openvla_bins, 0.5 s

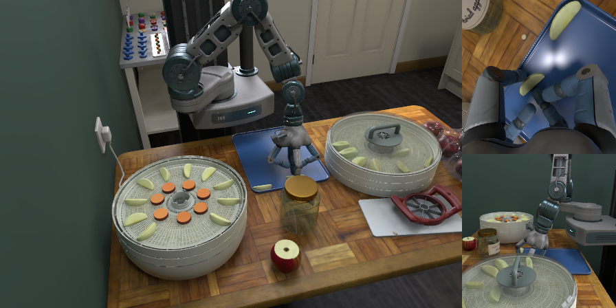R 205 60 1169, 6 95 29, -3 -29 96, 23, tips 0 -46 157, 21 0 125, 0 -4 147, -21 0 125. Base. Camera 772, -5 -80 -60

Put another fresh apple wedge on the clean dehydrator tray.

128 128 128 128 128 128 28 128 132 129 128 128 128 128 128 128 128 128 128 128 128 128
